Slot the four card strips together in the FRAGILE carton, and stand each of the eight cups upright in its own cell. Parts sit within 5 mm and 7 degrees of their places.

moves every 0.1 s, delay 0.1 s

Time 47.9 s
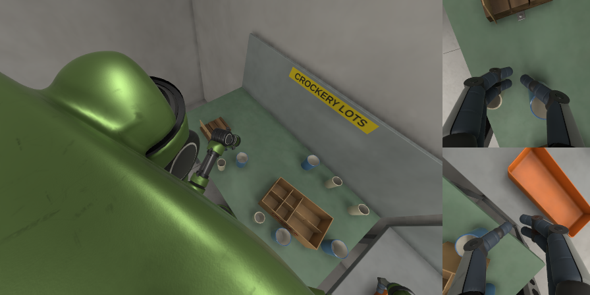C562 R649683196527595484486487402013t500484646i512514646m488515646e551654203 L509695360486596523597508525013t500515645i512486646m488486646e462652265

L442504568503480502500
L443504566503481502500
L445504564503482501500
L452503555503484501500
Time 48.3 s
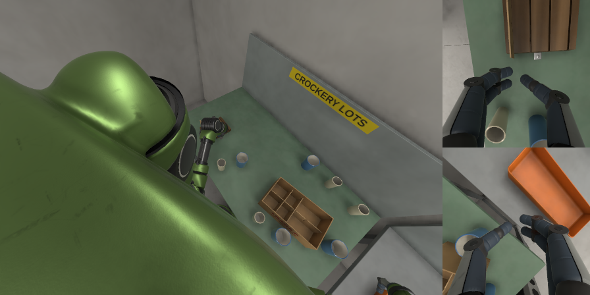C562 R649683196527595484486487402013t500484646i512514646m488515646e551654203 L491697381480596521589509545013t500515645i512486646m488486646e469654275

L462503544503487501500
L475502528
hold
hold
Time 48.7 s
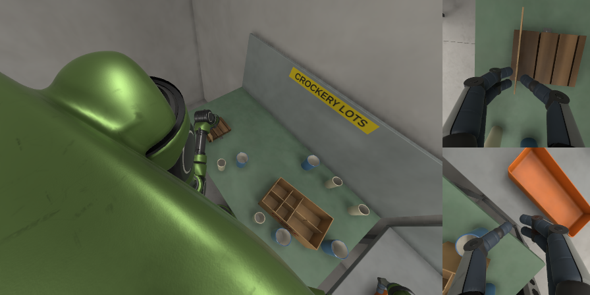C562 R649683195527595483486487402013t500484646i512514646m488515646e551654202 L479698394477595521582508556013t500515645i512486646m488486646e471654286

hold
hold
hold
L499505500t500502500i500498500m500498500
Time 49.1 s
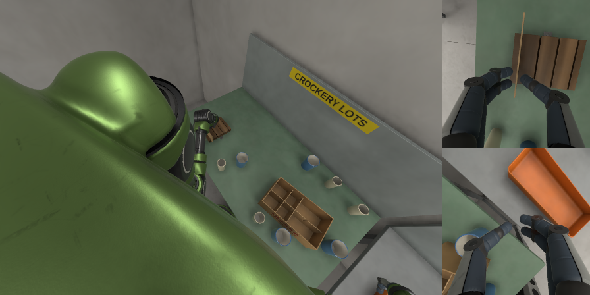C562 R649683196527595483486487402013t500484646i512514646m488515646e551654203 L479698395476595521582508557013t500515645i512486646m488486646e471654287

L499512500
L499519500i500498500
L499523500
L499522499
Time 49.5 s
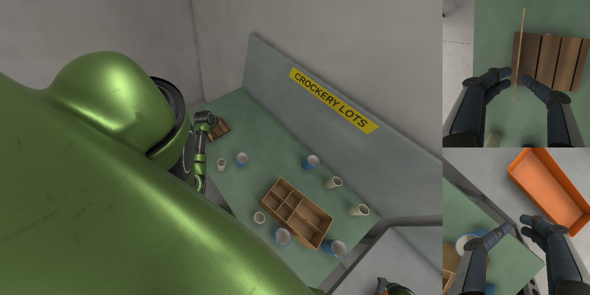C562 R649683195527595483486487402013t500484646i512514646m488515646e551654203 L479701395476595521582508557016t500517645i512484646m488484646e471654287

L499520499
L499515499
L499510499
L499506499
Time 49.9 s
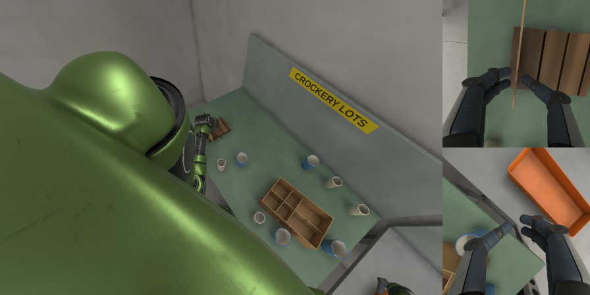C562 R649683195527595483486487402013t500484646i512514646m488515646e551654203 L478708395476595521582508557017t500517645i512484647m488484646e471654287

hold
hold
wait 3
Lt500497500i500504500m500503500
Lt500496500i500505500m500504500
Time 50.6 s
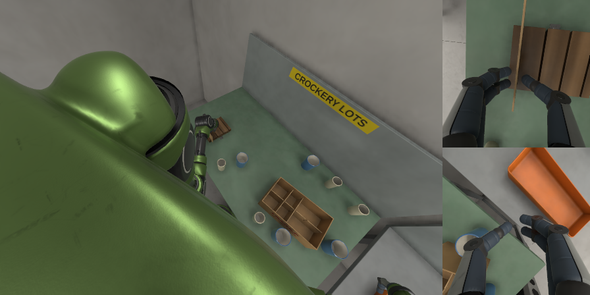C562 R649683195527595483486487402013t500484646i512514646m488515646e551654203 L478709395476595521582508557017t500517645i512484647m488484646e471654287

Li500505500m500504500
Lt500496500i500505500m500504500
Lt500496500i500505500m500504500
Lt500496500i500505500m500504500
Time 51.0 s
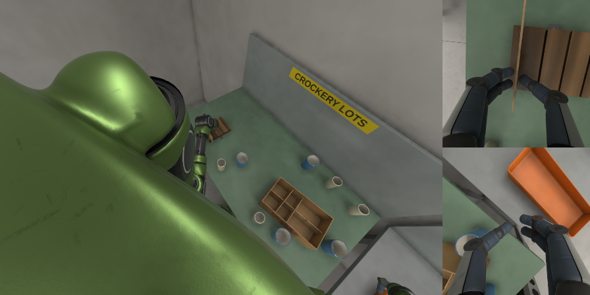C562 R649683195527595483486487402013t500484646i512514646m488515646e551654203 L478709395476595521582508557008t500513645i512489647m488488646e471654287

Lt500496500i500505500m500504500
Lt500496500i500504500m500505500
Lt500500499i500501499m500501500
L500500500t500492496i500507496m500506497
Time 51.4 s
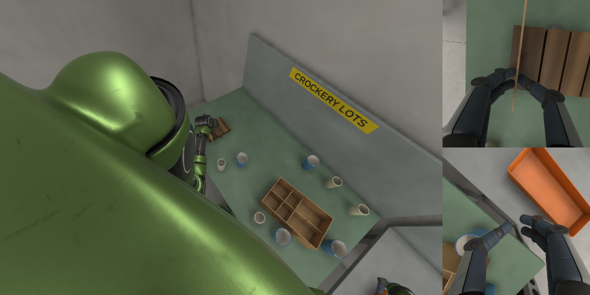C562 R649683195527595483486487402013t500484646i512514646m488515646e551654203 L478709395476595521582508557000t500510646i512493647m488492647e471654287

Lt500484491i500514493m500512494
Lt500478488i500518491m500516492
L499498500
L499492499t500480489
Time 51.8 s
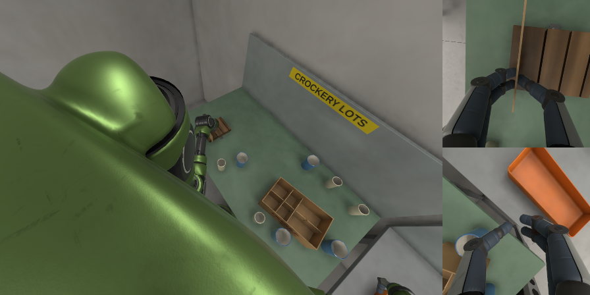C562 R649683195527595483486487402013t500484646i512514646m488515646e551654203 L479709395476595521582508557000t500508644i512494646m488494646e471654287

L499484499m500515492
L500470499
L501458498
L507444492500501500500
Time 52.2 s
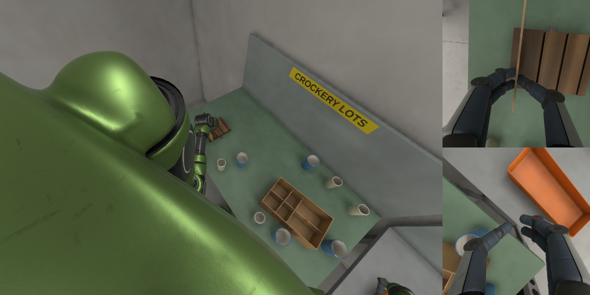C562 R649683195527595483486487402013t500484646i512514646m488515646e551654203 L478705395476595521582508557000t500508644i512494646m488494646e471654287

L514437482500504500500
L528445466499507501500
L540460451499511501500
L550478440499513501500
